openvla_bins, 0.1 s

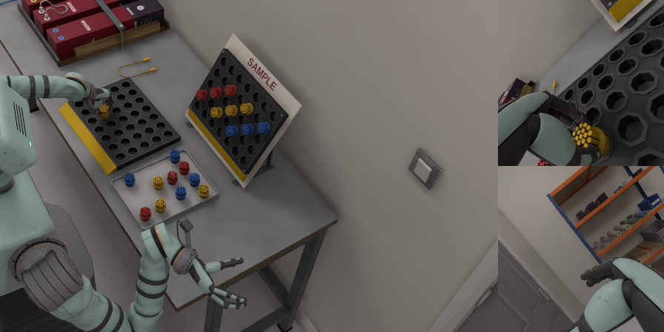R -19 250 1418, 98 6 19, 7 78 -62, 81, tips 13 -10 103, 18 89 104, 3 90 105. L -490 -189 2199, -10 60 79, -61 59 -53, 21, tips 13 -22 104, 20 -55 105, 5 -56 105. Base. Camera 2491, 11 -62 -78

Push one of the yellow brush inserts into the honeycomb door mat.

128 128 128 128 128 128 255 128 128 128 128 128 128 128 128 128 127 130 130 127 132 133 19 128 128 128 128 128 128 128 128 128 128 128 128
